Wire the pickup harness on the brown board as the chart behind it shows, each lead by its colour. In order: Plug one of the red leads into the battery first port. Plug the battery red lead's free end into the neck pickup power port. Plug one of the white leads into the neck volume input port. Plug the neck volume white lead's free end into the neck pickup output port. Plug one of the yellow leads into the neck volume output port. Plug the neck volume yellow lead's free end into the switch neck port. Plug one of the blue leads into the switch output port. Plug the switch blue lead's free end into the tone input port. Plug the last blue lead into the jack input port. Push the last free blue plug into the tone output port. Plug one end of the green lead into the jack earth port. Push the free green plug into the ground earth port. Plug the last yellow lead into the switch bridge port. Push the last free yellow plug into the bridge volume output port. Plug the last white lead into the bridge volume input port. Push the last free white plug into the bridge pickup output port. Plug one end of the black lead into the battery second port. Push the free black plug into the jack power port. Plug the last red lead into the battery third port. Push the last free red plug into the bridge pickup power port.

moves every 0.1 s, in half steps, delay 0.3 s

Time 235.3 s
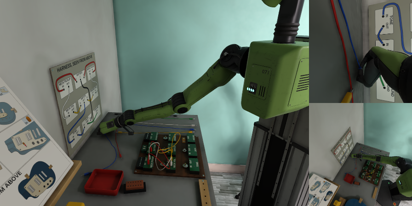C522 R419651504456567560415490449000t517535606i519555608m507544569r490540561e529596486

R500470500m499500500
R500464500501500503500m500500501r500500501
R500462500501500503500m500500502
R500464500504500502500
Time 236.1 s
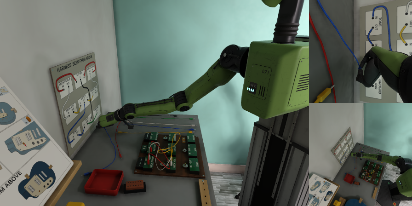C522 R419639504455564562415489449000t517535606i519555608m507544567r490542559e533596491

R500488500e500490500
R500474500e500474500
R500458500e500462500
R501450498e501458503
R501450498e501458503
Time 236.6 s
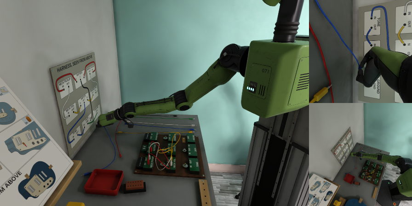C522 R419637504455564562415489449000t517535606i519555608m507544567r490542559e533595492

R500458500e500458500
R499470502e497460496
R500486500
hold
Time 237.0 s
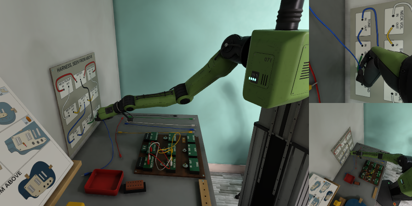C522 R419626504455564562415489449000t517535606i519555608m507544567r490542559e533586492

hold
hold
hold
R516468490493502505500t500503499i500496498m500500501r500500501
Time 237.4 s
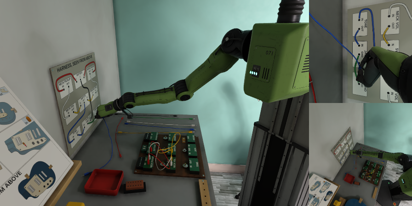C522 R419624504455564562415489449000t517535606i519555608m507544567r490542559e533581492

R533438479485502512500t500506497i501493496m499500500
R551428468480502512500t501510495i502490494m500500498r500500499
R564432459479502509500t502513493i503487492m500500497r500501498
R572442452479500505500t502515492i503486491r500501497
R581452450478500502500t502517490i503484489m500501498
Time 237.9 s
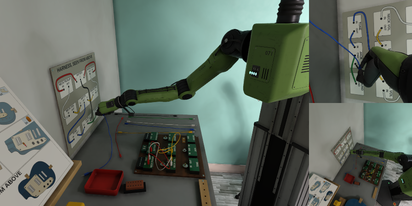C522 R423617502452565559415483450000t517535606i519555608m506544568r490542560e538580498

R587464451480500499500t503519488i504482487m500501498r500501498
R591474451480500494500t503521487i504481485
R595486453480502492500
R596496458479504489500
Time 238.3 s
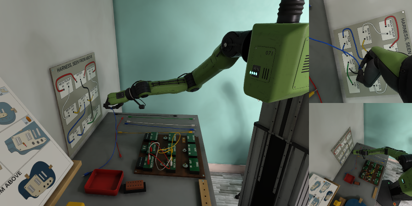C522 R440603491449572547416471455000t517535606i519554608m506544564r490543557e550571516

R597508461478506486500
R598516463477508483500
R596524467473508482500
R593530469472508481500
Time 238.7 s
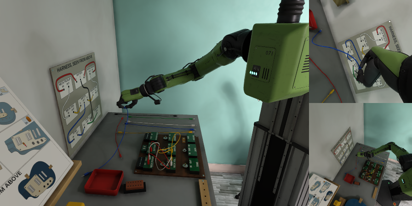C522 R458600481454580538414469460000t517535606i519554608m506545563r490543556e554562525

R583532471469508482500
R574530471469510482500
R566530473469510482500
R559528474469508482500t503519488i504482487m500500499
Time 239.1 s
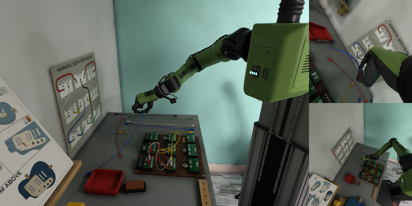C522 R479605473466591523408473470000t517535606i519554608m506545563r490543556e557552531

R551526475469508482500t503520487i504481486
R546526477469508482500t503519488i504482486
R542524477469508482500t502515491i503486490m500501499r500500499
R539522477468510483500t501510494i502490493
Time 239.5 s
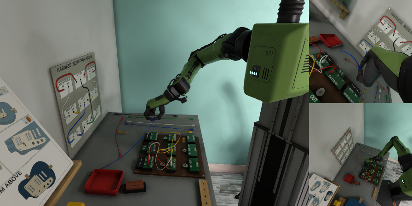C522 R493611466479598502404480483000t517535606i519554608m506545563r490543556e559547533

R535522480469510482500t501509495i502490494
R533522484469508482500
R530522486471510482500m500499501
R530520486471510482500
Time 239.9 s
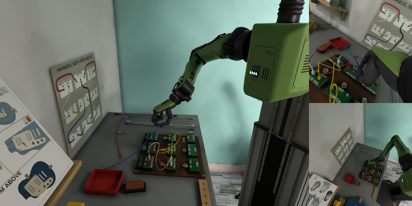C522 R504617459493597477401491495000t517535606i520554608m506546562r490543555e562544535

R529518488471510482500
R527520492471510482500
R516534499470502493500
R506546505470494509500
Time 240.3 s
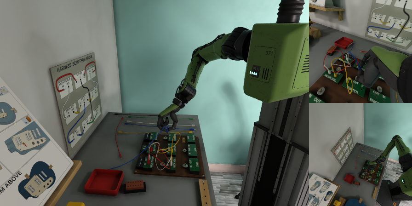C522 R511621455502591458400503502000t517535606i520554608m506545562r490543555e564544535

R504548509477496517500t502512494i501489493r500500501
R506546505484502518500t503514493i502487492
R504538500491506513500t503516491i502485490
R502526496497506510500t503518490i503483488
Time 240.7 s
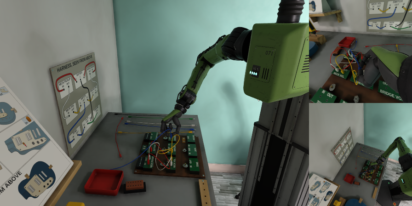C522 R515628454505579439400508502000t517535606i520554608m506545562r490543555e575551534

R501514498
Rt503513493i503487492m500501499r500500499
R500500500t502511494i502489493
hold
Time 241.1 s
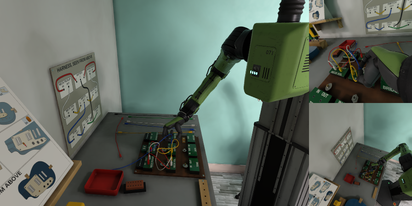C522 R515636455494574433400497505000t516535606i519554609m506545562r490543556e590564527

Rm500500501
hold
hold
hold
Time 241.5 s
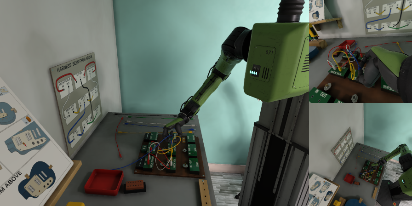C522 R515636455494574433400496505000t517535606i520554609m506546562r490543555e591565526

hold
hold
hold
hold
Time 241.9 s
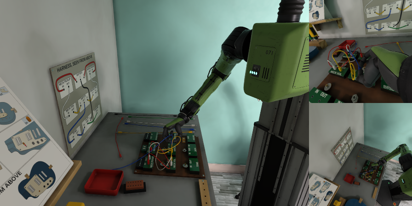C522 R515636455494574433400496505000t517535606i521554609m506546563r490543555e591565526

hold
hold
R501504498499506497500
R501508498497510494500
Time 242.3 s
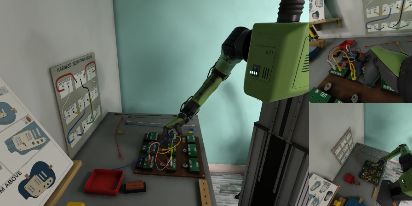C522 R515636455494574433400496505000t516535606i521553608m506546563r490543555e591565526

R501510498497510496500
R501510498499506497500
R500510500500504500500
R500508500500504500500
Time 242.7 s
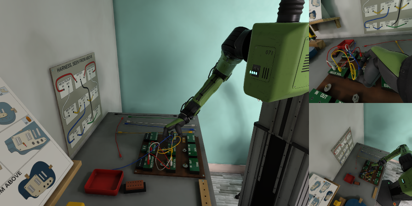C522 R516637454493573432400498509000t516535606i521553608m506546563r490543555e592566525

R502508501500504500500
R502508501502504501500t503512494i501489493r500500501
Rt503514493i501487492
Rt503516492i502485490
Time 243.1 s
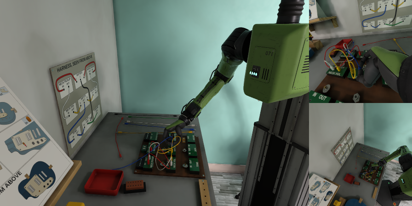C522 R515639454491573432401499513000t517535606i521553608m506546563r490543555e594569524

Rt503518490i504483488
Rt503520488i504481486
Rt504522486i505479484
R500502500
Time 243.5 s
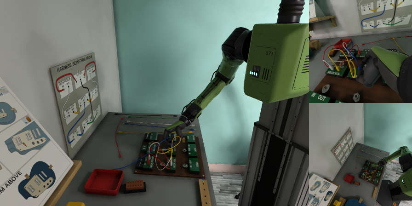C522 R516640454490573433401499514000t517535606i519554609m506546563r490543556e595570523

hold
R502504501
R502504501t503519489i504482487
R502506501t503518489
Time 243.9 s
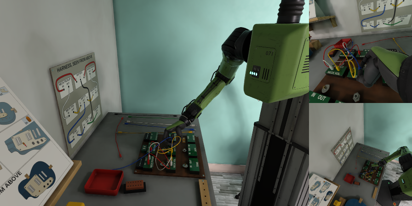C522 R516640454490573433401499514000t517535606i519554609m506546563r490543556e595570523

R502506501500502500500t503520488i504480485
Rt504522486i505479483
hold
hold
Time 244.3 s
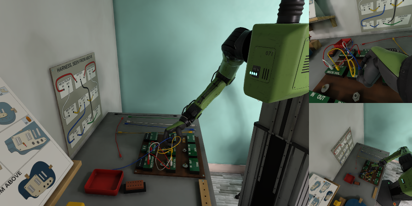C522 R516641454489573433401499514000t516535606i519554609m506546563r490543556e596571522

R501506503500502500500
R501510503
R503514504500504500500
R503516504
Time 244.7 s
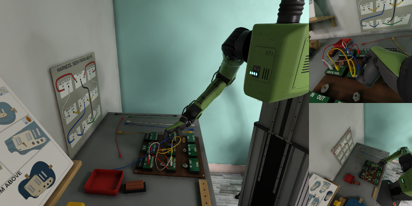C522 R516641454489573432401499515000t517535606i519554609m506546563r490543556e596571522

R501514503503504499500
R501512503503504499500
hold
hold
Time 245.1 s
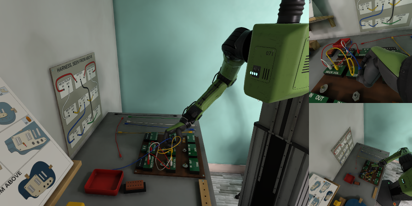C522 R516643454488572432401499517000t517535606i519554609m506546563r490543556e597573520

R502508501t502512494i502488493
R502502501501500498500t500500501i500499500
Rt500498500i500501500
R503500499t500499500
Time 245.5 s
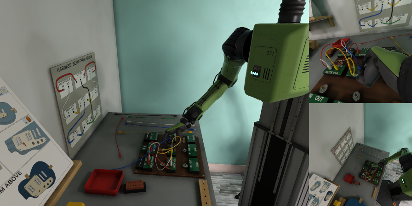C522 R516643454487573433402499518000t517535606i519554608m506546563r490543556e597573520

R504494505499500497500t500498500i500502500
R503488511498498495500t500497500i500503500
R503482515498498490500t500494501i498510499m500499505r500498504
R501474519501498485500t500497500m500498507r500499505
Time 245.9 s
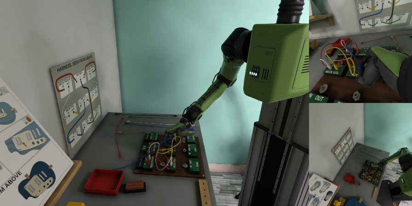C522 R516642455489573433402501517002t517533606i519556609m506546563r490543556e597572521

R495462518509500482500i499505499m500498507r500499505
R487450511515500481500m500500506r500499505
R478442507521500482500i500499500m500500504r500499504
R471438503528502485500m500500503r500499504
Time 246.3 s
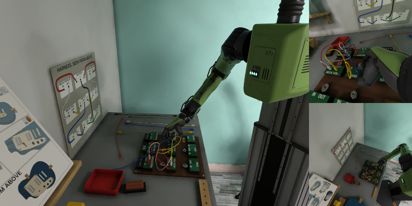C522 R516638458496574433402509516011t517529606i517565608m506544568r490542560e590564527

R468440497529504497500
R468444497528504508500
R471446499527502514500
R477454501523502517500
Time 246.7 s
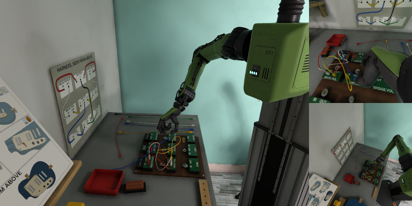C522 R512625460505585447404518520010t517529606i517565608m506543573r490541565e565543536

R486474502512502511500
hold
hold
R500500500
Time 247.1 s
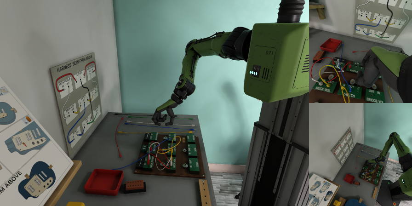C522 R505615460495593463403504524010t517529606i518565608m506543574r490540566e553535534

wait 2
B501500508
B504500523
B506500539
R497500496 B508500553
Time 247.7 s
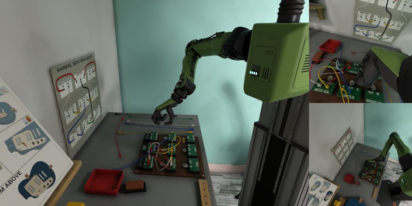C522 R505615460494593464403504524010t517529606i518565608m506543574r490540566e552536534

R498500496 B510501562
B511501568
B511501568
B511501565
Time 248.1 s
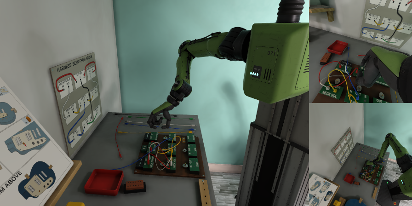C522 R500615448498593463401504514010t517529606i518565608m506543574r490540566e540536526

B510500558
B508500548
B505500534
B503500518
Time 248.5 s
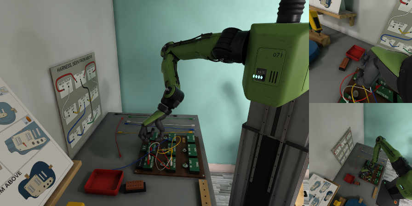C522 R492615418507593464400504491010t517529606i518565608m506543574r490540566e511535502

hold
hold
R501500502
R500500500
